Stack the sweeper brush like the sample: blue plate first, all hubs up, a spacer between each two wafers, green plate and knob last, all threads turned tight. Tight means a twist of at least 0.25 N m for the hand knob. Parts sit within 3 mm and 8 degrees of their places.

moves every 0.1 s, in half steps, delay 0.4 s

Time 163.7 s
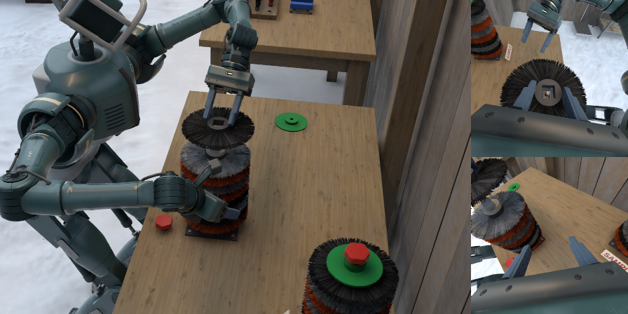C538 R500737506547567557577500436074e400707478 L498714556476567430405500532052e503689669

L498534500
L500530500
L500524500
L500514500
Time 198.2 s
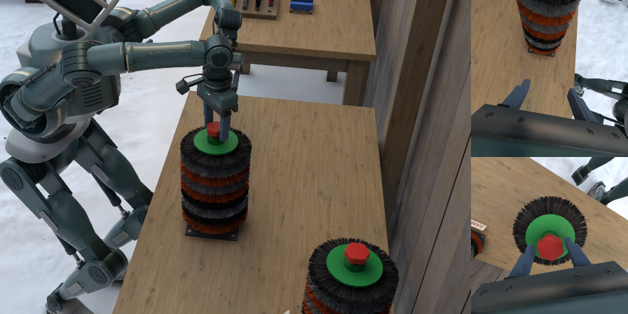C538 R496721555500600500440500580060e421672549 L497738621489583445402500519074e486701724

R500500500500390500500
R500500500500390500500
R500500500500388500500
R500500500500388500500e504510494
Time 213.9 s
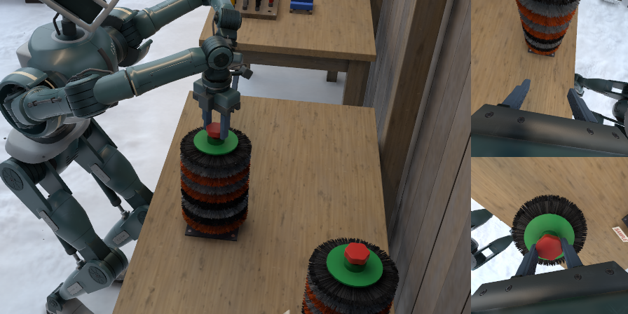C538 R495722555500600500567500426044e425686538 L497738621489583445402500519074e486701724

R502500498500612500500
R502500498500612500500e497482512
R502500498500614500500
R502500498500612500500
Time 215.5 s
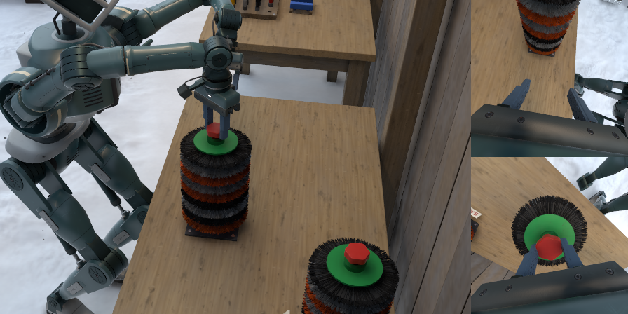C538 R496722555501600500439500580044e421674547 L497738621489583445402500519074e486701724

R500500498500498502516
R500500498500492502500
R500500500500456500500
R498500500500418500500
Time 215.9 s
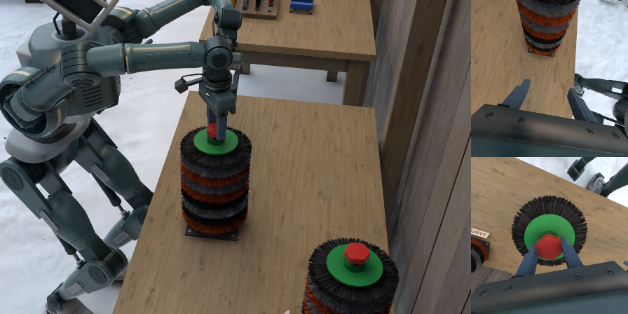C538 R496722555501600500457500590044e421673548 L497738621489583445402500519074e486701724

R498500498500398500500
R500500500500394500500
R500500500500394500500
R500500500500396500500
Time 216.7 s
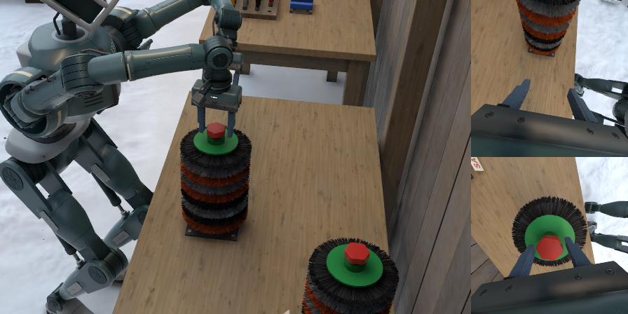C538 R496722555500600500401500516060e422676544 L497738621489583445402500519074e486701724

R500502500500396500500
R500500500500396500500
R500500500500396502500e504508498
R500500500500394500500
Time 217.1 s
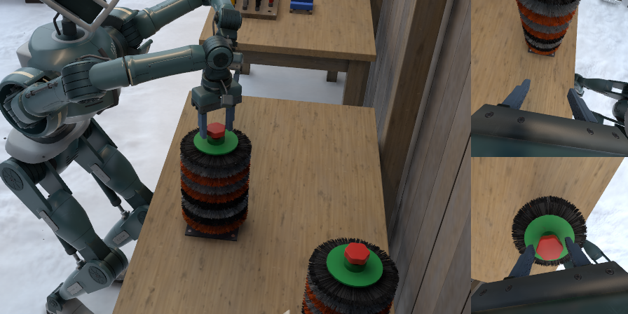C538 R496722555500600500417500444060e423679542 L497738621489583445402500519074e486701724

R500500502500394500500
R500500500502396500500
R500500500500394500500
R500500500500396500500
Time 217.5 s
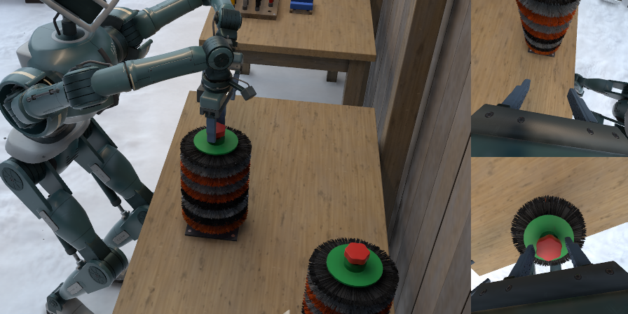C538 R496722555500600500479500402060e424682540 L497738621489583445402500519074e486701724

R500500500500396500500
R500500498500396500500e502506498
R500500500500394500500
R500500500500402500460
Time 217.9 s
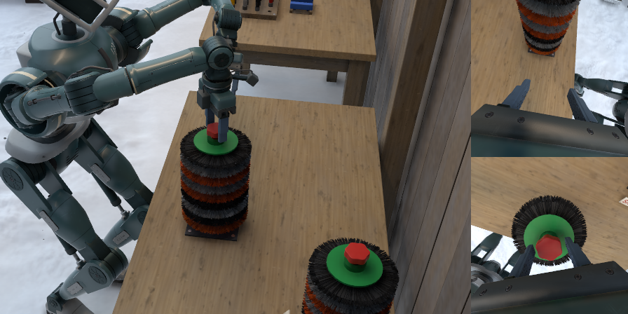C538 R496722555500600500553500415060e425685539 L497738621489583445402500519074e486701724

R500500500500436500460
R500500500500482500460
R500500502500538500460
R502500500500582500490
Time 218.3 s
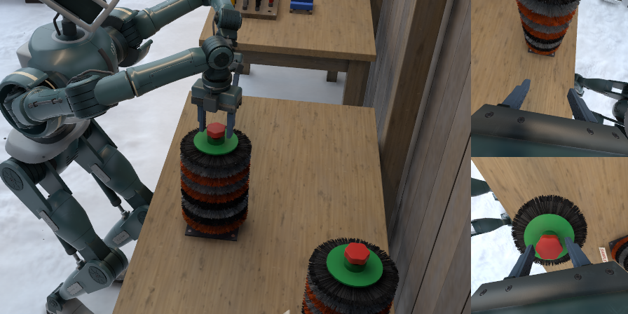C538 R496722555500600500596500474060e425687538 L497738621489583445402500519074e486701724

R502500500500602500490
R502500500500604500490
R502500500500606500500e494484506
R502500500500606500500
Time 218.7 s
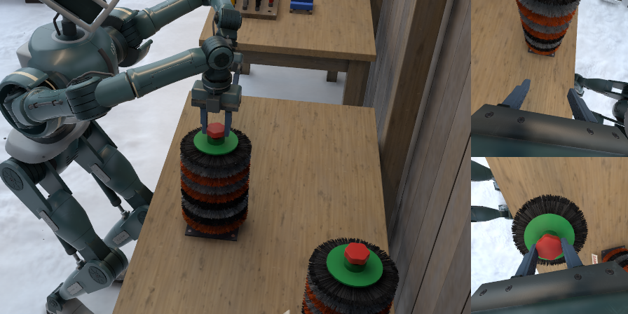C538 R496722555500600500596500473044e426688538 L497738621489583445402500519074e486701724

R502500500500608500500
R502500500500606500500
R502500500500606500500
R502500500500606500500
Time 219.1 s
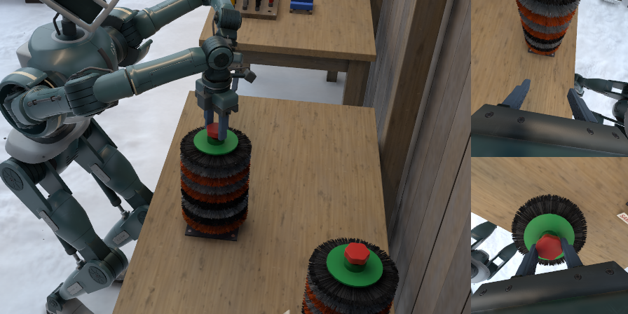C538 R495722555500600500552500415044e425685539 L497738621489583445402500519074e486701724

R504500498500608500500e495484512
R502500498500606500500
R502500498498606500500
R502500498498608500500
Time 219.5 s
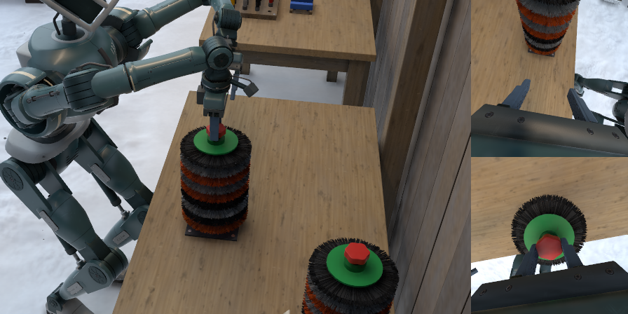C538 R495722555500600500470500405044e424683540 L497738621489583445402500519074e486701724

R502500498498608500500
R502500496498600500500
R502500496498566500500
R500500498500530500500
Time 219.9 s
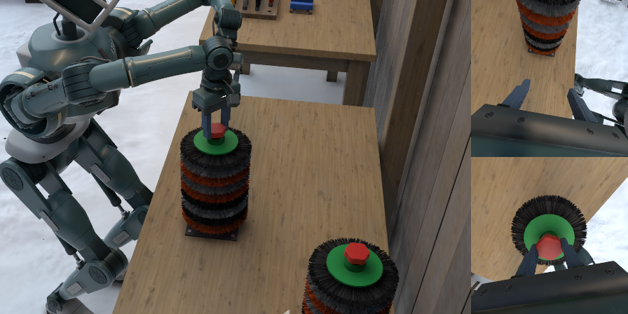C538 R496722555500600501417500444044e423680542 L497738621489583445402500519074e486701724

hold
hold
R500500500500506500530
hold
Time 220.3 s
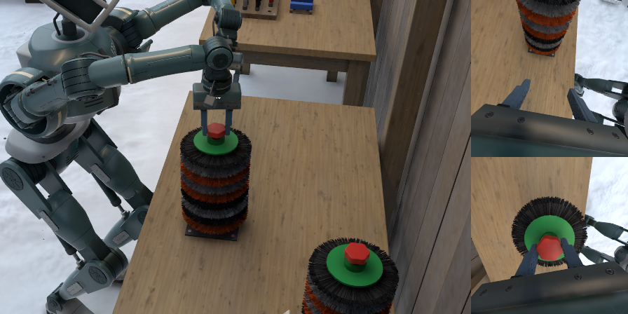C538 R496722555500600500400500494044e422678543 L497738621489583445402500519074e486701724

hold
R502498500
R500484500500500500500
R498464498
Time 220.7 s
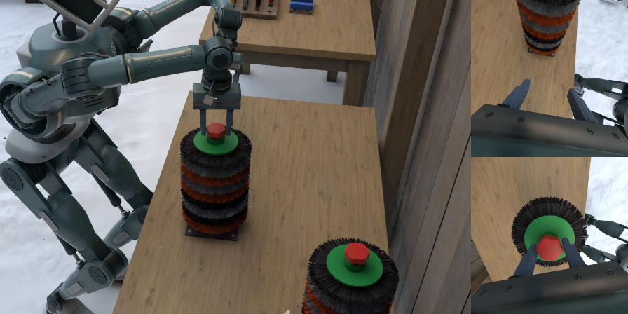C538 R496722555500600500400500496054e422678543 L497738621489583445402500519074e486701724

R489432489
R481412477
R461418454
R446436435e457476479
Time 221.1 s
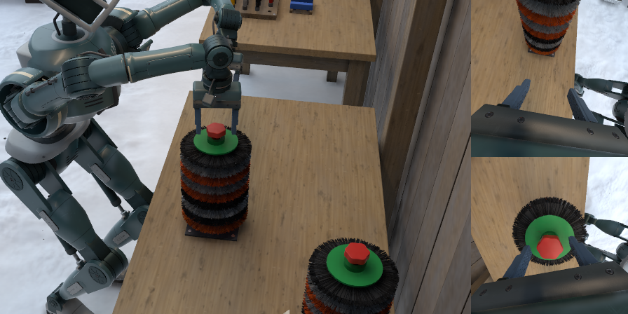C538 R496720555500600500400500497074e423678544 L497738621489583445402500519074e486701724

R435462420e444480461
R433478420
R448492437
R465496458
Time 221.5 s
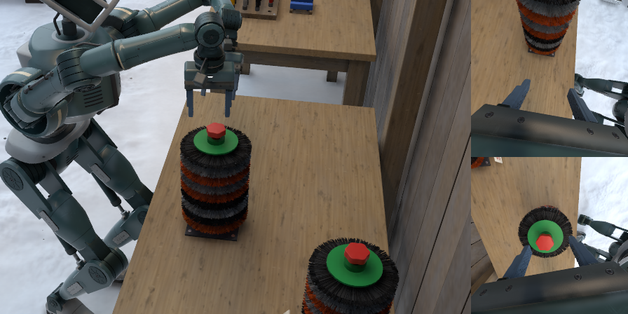C538 R490704548500600500400500497074e420674546 L497738621489583445402500519074e486701724

R485500481
hold
hold
hold
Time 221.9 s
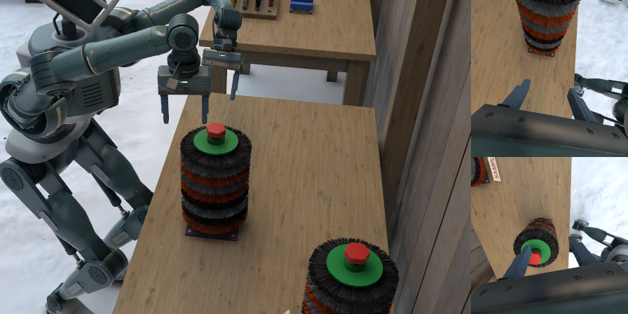C538 R478699533500600501400500497074e409671537 L497738621489583445402500519074e486701724

R500500500
hold
hold
hold
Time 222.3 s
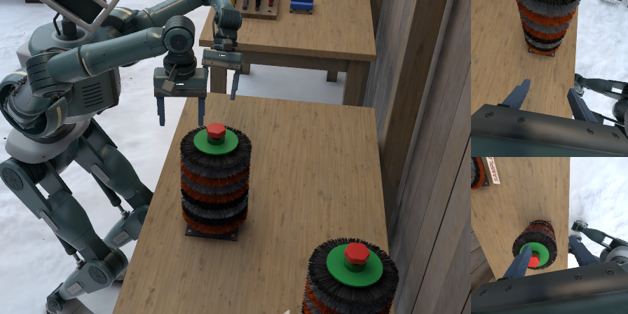C538 R476699532500600500400500497074e407672536 L497738621489583445402500519074e486701724

hold
hold
hold
hold
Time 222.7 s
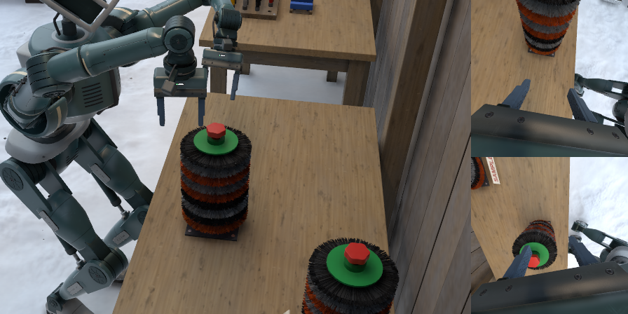C538 R476699532500600500400500497074e407672536 L497738621489583445402500519074e486701724

done
